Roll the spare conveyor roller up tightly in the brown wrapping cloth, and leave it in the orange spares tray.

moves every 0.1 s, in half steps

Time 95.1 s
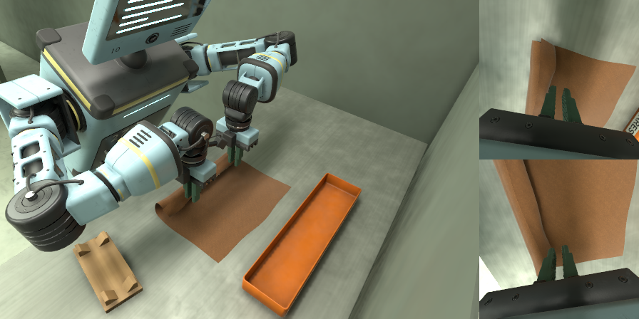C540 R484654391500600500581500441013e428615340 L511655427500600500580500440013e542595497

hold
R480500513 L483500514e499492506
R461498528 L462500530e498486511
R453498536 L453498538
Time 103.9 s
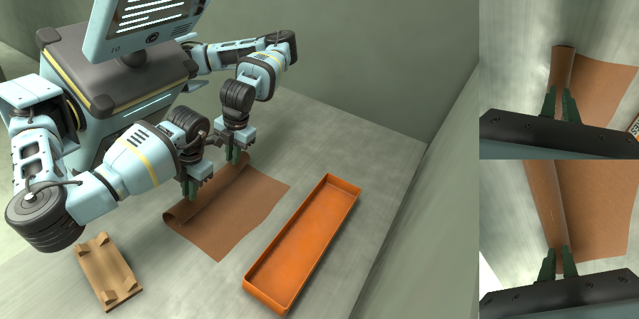C540 R480654394500600500581500441013e427616340 L508655430500600500580500440013e542595498

R479514515 L479514515
R500518500 L500518500
R514516490 L512516491e499500496
R528508479 L528508479e499500494
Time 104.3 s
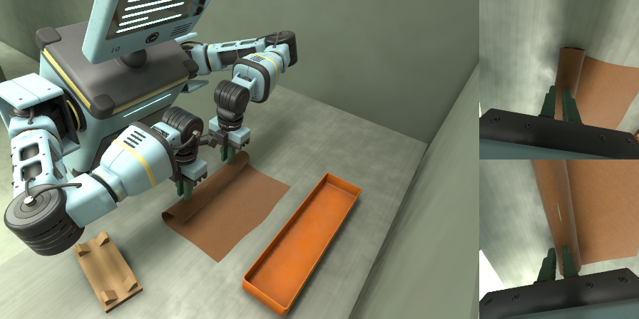C540 R479657395500600500581500441013e427618340 L506658431500600500580500440013e543595498

R540504470 L540504470
R547504464e512496507 L547504464
R549502464e514494509 L549502462
R544504467e512498505 L544504467
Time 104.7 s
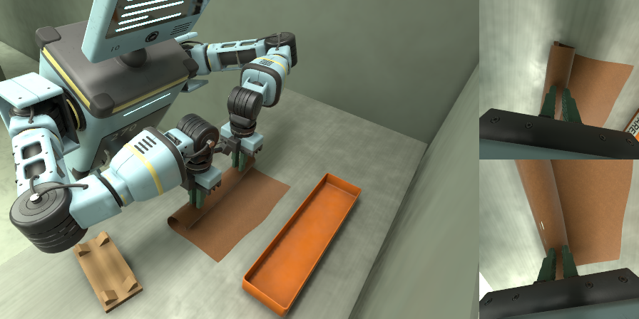C540 R488657388500600500581500441013e429617341 L515658424500600500580500441013e542596495

R534502471 L537502473
R521492483 L521490483
R511480493 L508480492
R502482500 L502482500
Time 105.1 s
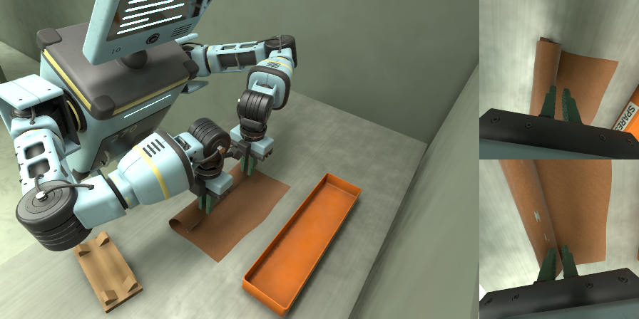C540 R494656384500600500581500441013e431616342 L520656420500600500580500440013e542597494

hold
L500500500
hold
hold
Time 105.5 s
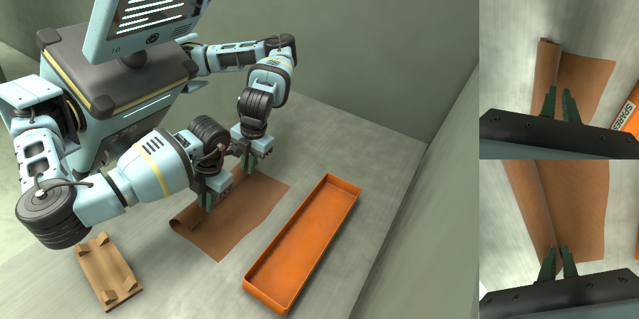C540 R494655384500600500581500441013e430616342 L520655420500600500580500440013e542597494

hold
hold
R514510489 L514510489
R526524480 L526524480
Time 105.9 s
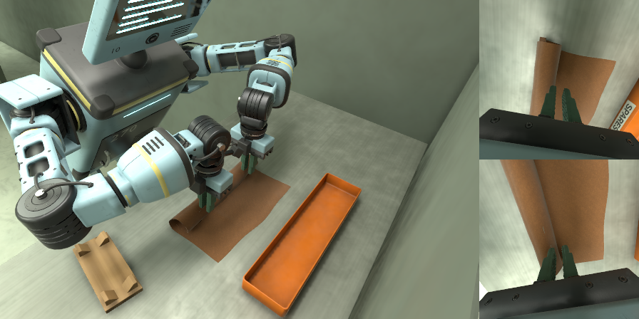C540 R494655383500600500581500441013e431616342 L521656420501600500580500440013e542597493

R521542485 L521542485
R502552500 L504550499
R477538518 L477538518
R458518532 L458518530e503496514
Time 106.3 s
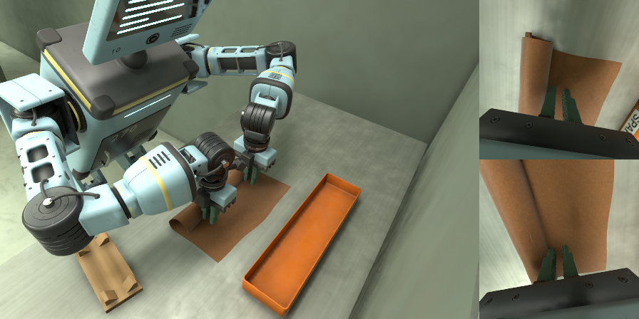C540 R495664383500600500581500441013e431621342 L522665419500600501580500440013e543602492

R449506539 L448506539
R449500537 L451500538
R474492519 L476490520
R499478502 L498478500
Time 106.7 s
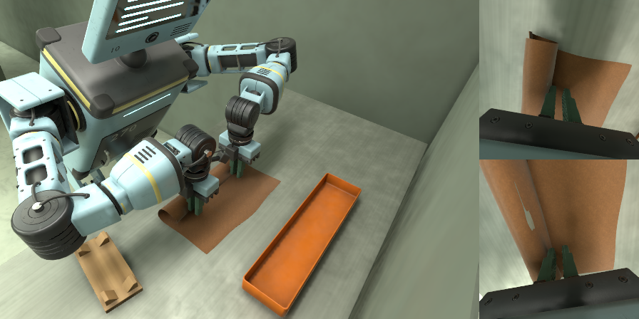C540 R486664389500600500581499441013e427621340 L513664426501600500580499440013e543600496

R504456499e505468503 L501456498
R492440508e503456503 L490442509
R472456521e494456499 L472456521
R458484530e486468495 L458484532
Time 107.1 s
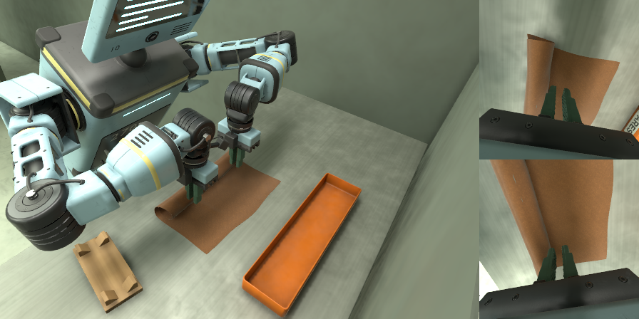C540 R484654391500600500581500441013e427614340 L511655427501600500580499440013e542595497

R452498534e486480495 L453498536
R454500533 L457500535
R469508524 L469508524
R484516512 L484516512
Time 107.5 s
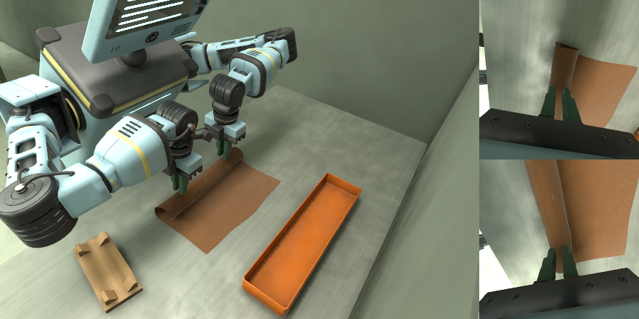C540 R475655398500600500581500441013e425611339 L502655434501600500580499440013e542594499

R500516500 L500518500
R512514491 L512514491
R525508482 L525508482
R533504476 L535504473
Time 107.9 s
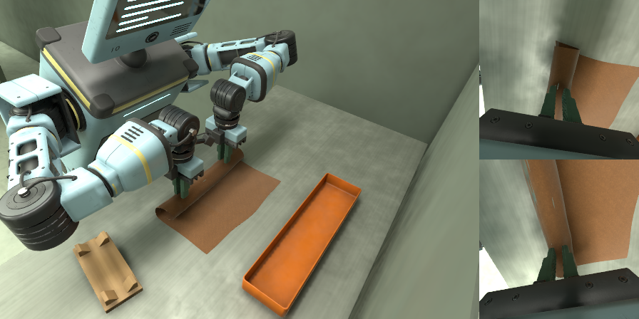C540 R477657396500600500581500441013e425613339 L504658432500600500580500440013e543596498

R540504470 L540504468e498500492
R544504467 L542504468e498500490
R540504470 L538502470
R533502476 L533502476
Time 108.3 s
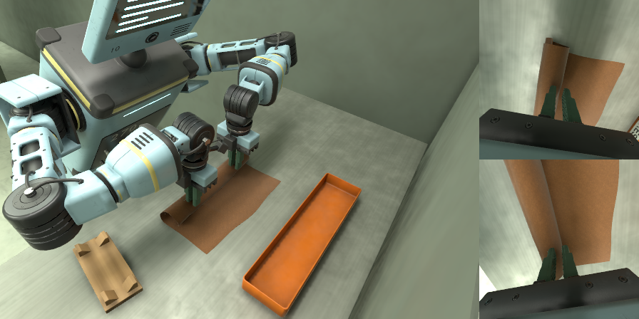C540 R486658390500600500581500441013e427614340 L512658426500600500580500440013e543596496

R519490485 L521490485
R503478497 L503478497
R475480518 L475480516
R454490533 L456492533
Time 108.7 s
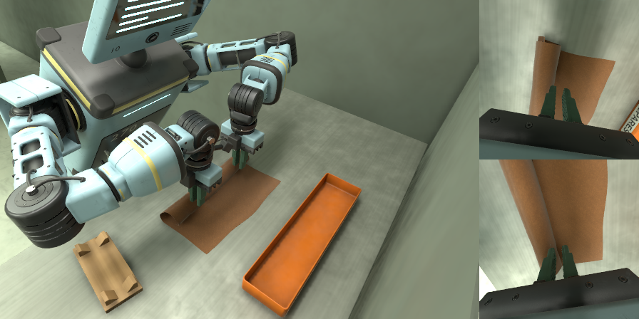C540 R486655390500600500581500441013e428613340 L513655426500600500580500440013e542595496

R461504528e488494495 L462504530
R483514514 L481512515
R502518500 L500518500
R512516491 L514516490
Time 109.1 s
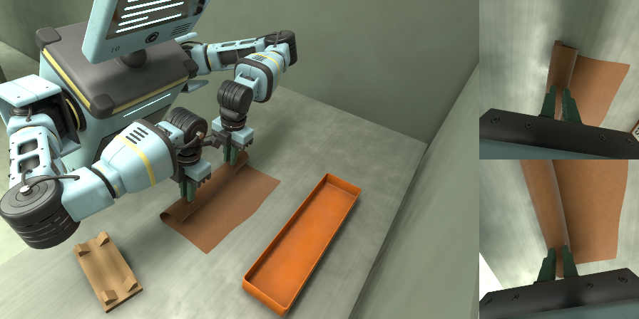C540 R481657393500600500581500441013e426613340 L508657429500600500580500440013e543596498

R525508482 L525508482
R533504474 L533502474
R540504470 L540502468e497500488
R542504468 L542504468
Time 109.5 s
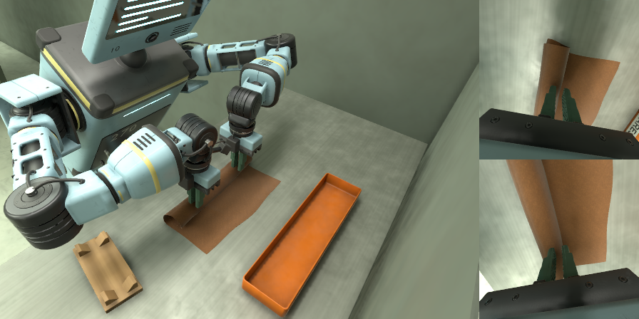C540 R488657388500600500581500441013e428614340 L515658424500600500580500440013e543597496

R538504470 L538502470
R531498476 L531498476
R519488485 L519486485
R509478494 L509478494
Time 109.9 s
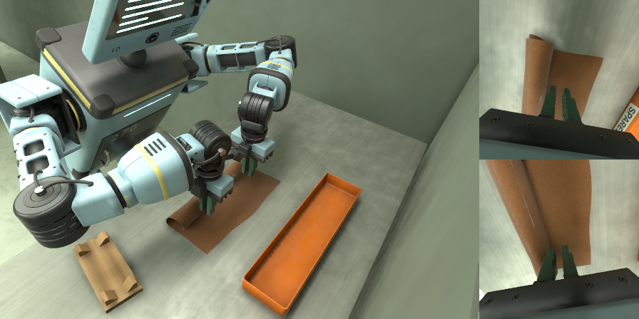C540 R494657383500600500581500441013e430614342 L521657420500600501580500440013e542598493

R502482500 L502482500
hold
hold
hold
